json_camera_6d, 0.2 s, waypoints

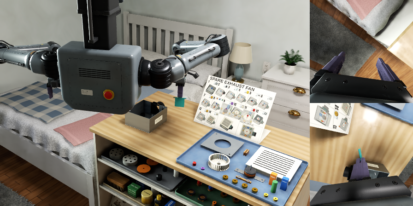R 147 -48 1934, -1 90 44, -17 43 -89, 2. L -555 -36 1931, -2 90 44, 98 11 -18, 94. Base. Camera 1004, 2 -90 -44
{"right": {"position": [0.147, -0.048, 1.934], "rotation": [0.986, 0.087, -0.145, -0.169, 0.433, -0.886], "gripper": 0.002}, "left": {"position": [-0.555, -0.036, 1.931], "rotation": [0.208, -0.431, 0.878, 0.978, 0.107, -0.179], "gripper": 0.094}, "base": [0.000, 0.000, 0.000]}

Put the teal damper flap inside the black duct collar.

{"right": {"position": [0.106, -0.068, 1.963], "rotation": [0.955, 0.141, -0.260, -0.295, 0.416, -0.860], "gripper": 0.000}, "left": {"position": [-0.555, -0.036, 1.931], "rotation": [0.208, -0.431, 0.878, 0.978, 0.106, -0.180], "gripper": 0.094}, "base": [0.000, 0.000, 0.000]}
